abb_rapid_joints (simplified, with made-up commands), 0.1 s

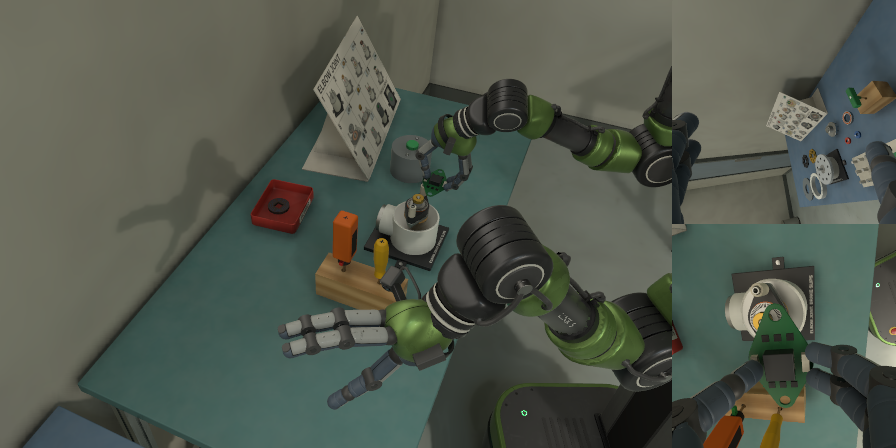R joints -3 -8 125 -21 -72 -157, 486 -248 1057, 15 -8 -99, -91 38 -16, 33, tips 0 -25 145, 12 25 147, -12 25 147. L joints 15 30 110 0 -108 0, 718 391 1312, 92 25 -32, -31 -8 -95, 126, tips 0 75 145, 12 -74 147, -12 -74 147. Torso joints 777. Base. Camera 696 751 1888, 1 -72 -70, -100 -1 0
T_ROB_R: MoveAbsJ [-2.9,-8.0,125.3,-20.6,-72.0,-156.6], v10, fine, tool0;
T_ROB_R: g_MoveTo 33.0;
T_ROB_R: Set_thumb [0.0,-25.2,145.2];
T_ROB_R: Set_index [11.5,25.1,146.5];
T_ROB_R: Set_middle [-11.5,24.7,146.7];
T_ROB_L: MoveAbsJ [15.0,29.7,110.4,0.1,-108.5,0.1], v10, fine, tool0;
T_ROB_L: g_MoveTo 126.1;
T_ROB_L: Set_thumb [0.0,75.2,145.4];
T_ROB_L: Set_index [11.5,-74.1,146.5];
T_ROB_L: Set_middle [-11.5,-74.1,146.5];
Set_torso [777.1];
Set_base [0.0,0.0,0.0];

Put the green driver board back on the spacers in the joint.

T_ROB_R: MoveAbsJ [1.6,-4.5,117.7,-17.7,-69.4,-158.8], v400, fine, tool0;
T_ROB_R: g_MoveTo 18.4;
T_ROB_R: Set_thumb [0.0,-12.2,141.1];
T_ROB_R: Set_index [11.5,15.1,143.5];
T_ROB_R: Set_middle [-11.5,13.8,143.7];
T_ROB_L: MoveAbsJ [15.0,29.7,110.5,0.1,-108.5,0.1], v10, fine, tool0;
Set_base [0.1,-0.3,0.0];
